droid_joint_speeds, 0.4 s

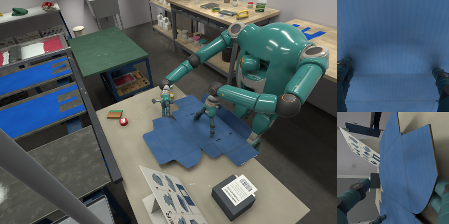R joints 58 35 -34 59 116 -43 96, 676 -75 67, 45 84 -30, 6 -36 -93, 71, tips 0 -44 146, 12 44 146, -12 43 146. L joints 86 40 -74 95 67 -81 -19, 524 63 30, 27 1 -96, 6 100 2, 126, tips 0 75 145, 12 -74 147, -12 -74 147. Torso joints 471. Base. Camera 979 591 817, -31 -65 -69, -86 50 -9

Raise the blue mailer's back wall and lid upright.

[0.01, -0.01, 0.01, -0.02, 0.01, -0.01, -0.01, 0.45, 0.000, 0.000, 0.000, 0.000, -0.002, 0.002, 0.000, 0.000, 0.000, -0.06, -0.05, -0.03, -0.09, -0.06, 0.08, -0.04, 0.00, 0.000, 0.000, 0.000, 0.000, 0.000, 0.000, 0.000, 0.000, 0.000, -0.001, 0.000, 0.000, 0.000]
